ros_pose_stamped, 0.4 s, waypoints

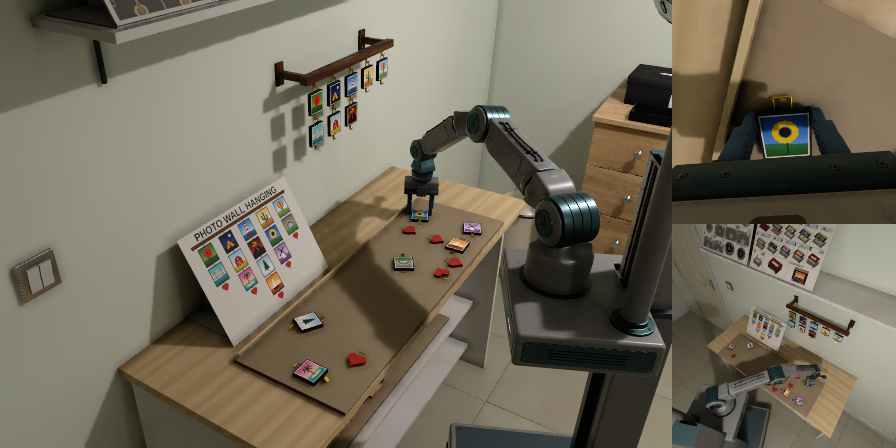R 386 -581 26, 0 1 -100, -100 -3 0, 57. Base. Camera 388 1290 1061, 13 -85 -50, -99 -14 -1
pose: {position: {x: 0.3859, y: -0.5808, z: 0.0256}, orientation: {x: -0.718, y: 0.696, z: 0.002, w: 0.003}}
gripper: {position: 0.0569}
base: {forward: 0.0000, left: 0.0000, turn_left: 0.000}

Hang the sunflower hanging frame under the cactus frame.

pose: {position: {x: 0.3868, y: -0.5806, z: 0.0443}, orientation: {x: -0.721, y: 0.693, z: -0.001, w: 0.000}}
gripper: {position: 0.0488}
base: {forward: -0.0001, left: 0.0000, turn_left: 0.000}
